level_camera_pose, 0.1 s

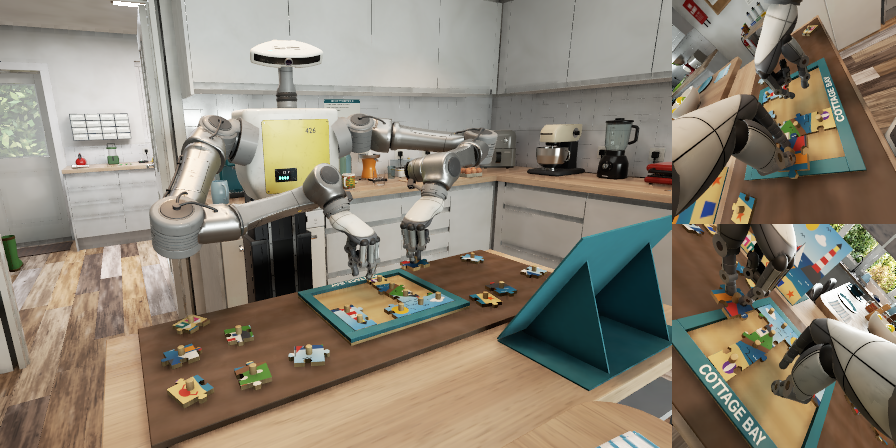R 53 338 886, -2 100 -1, 74 0 -67, 11, tips 15 32 135, 17 69 136, 7 47 80, -10 43 71. L 187 318 936, 3 100 1, 65 -3 76, 1, tips 16 -38 135, 17 -62 136, 7 -48 73, -11 -45 65. Base. Camera 412, -1 24 97, 100 3 0
R513584472498600499574500433011t500500500i500500500m500500500r500500500 L547579484503600501565497576001t500500500i500500500m500500500r500500500 B500500500

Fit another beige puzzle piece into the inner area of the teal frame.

R502583459499600500586501449011 L540580480503600499533500594000t501494499i501505498
